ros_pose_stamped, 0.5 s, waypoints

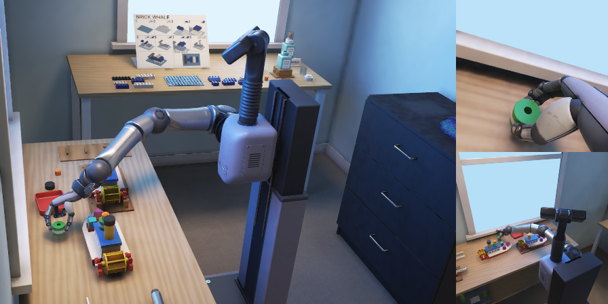R 682 142 46, 17 45 -87, 94 -35 0, 31, tips 13 17 104, 20 59 105, 5 61 105, -8 34 51. Base. Camera 757 1561 1063, -34 -82 -46, -94 33 11
pose: {position: {x: 0.6823, y: 0.1418, z: 0.0463}, orientation: {x: -0.797, y: -0.550, z: -0.205, w: 0.143}}
gripper: {position: 0.0306}
thumb: {thumb_x: 0.0129, thumb_y: 0.0168, thumb_z: 0.1044}
index: {index_x: 0.0200, index_y: 0.0594, index_z: 0.1055}
middle: {middle_x: 0.0051, middle_y: 0.0607, middle_z: 0.1054}
ring: {ring_x: -0.0082, ring_y: 0.0341, ring_z: 0.0505}
base: {forward: 0.0000, left: 0.0000, turn_left: 0.000}

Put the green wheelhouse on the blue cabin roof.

pose: {position: {x: 0.6345, y: 0.0695, z: 0.1476}, orientation: {x: -0.821, y: -0.513, z: -0.214, w: 0.131}}
gripper: {position: 0.0160}
thumb: {thumb_x: 0.0138, thumb_y: 0.0334, thumb_z: 0.1005}
index: {index_x: 0.0190, index_y: 0.0521, index_z: 0.1041}
middle: {middle_x: 0.0051, middle_y: 0.0517, middle_z: 0.1024}
ring: {ring_x: -0.0082, ring_y: 0.0341, ring_z: 0.0485}
base: {forward: 0.0001, left: 0.0002, turn_left: 0.000}
